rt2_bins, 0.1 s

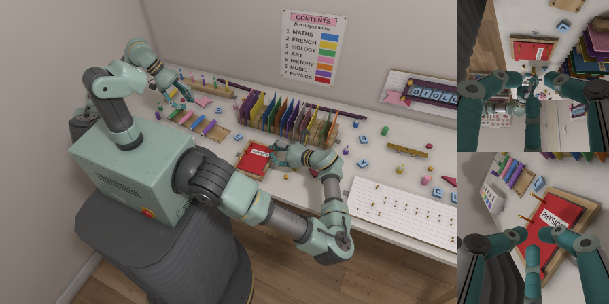R 412 -233 101, 22 88 -41, 2 -43 -90, 15, tips 0 -15 147, 13 8 147, -13 8 147. L 380 107 272, 6 -57 -82, 82 50 -29, 29, tips 0 23 147, 19 -11 147, -20 -11 147. Base. Camera -272 -497 996, 52 36 -77, 46 -88 -10

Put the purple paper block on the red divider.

0 137 128 134 113 128 127 228 128 128 128 128 128 128 128 128 128 128 128 128 128 128 128 202 128 128 128 128 128 128 128 128 128 128 128 128
